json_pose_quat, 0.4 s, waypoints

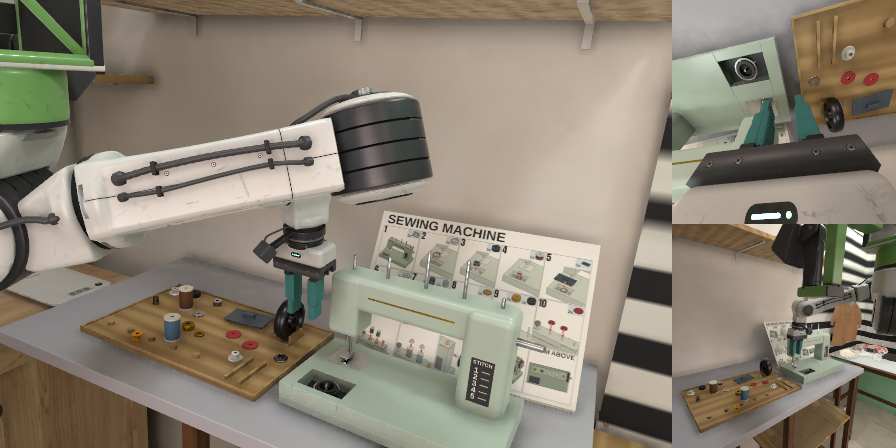R 780 -22 149, 9 1 -100, -12 99 0, 31. Base. Camera 126 -556 540, 78 57 -27, 60 -79 6
{"arm": {"position": [0.780, -0.022, 0.149], "rotation": [0.045, -0.061, 0.997, 0.004], "gripper": 0.031}, "base": [0.000, 0.000, 0.000]}

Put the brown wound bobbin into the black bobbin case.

{"arm": {"position": [0.821, 0.117, 0.121], "rotation": [0.043, -0.057, 0.997, 0.003]}}
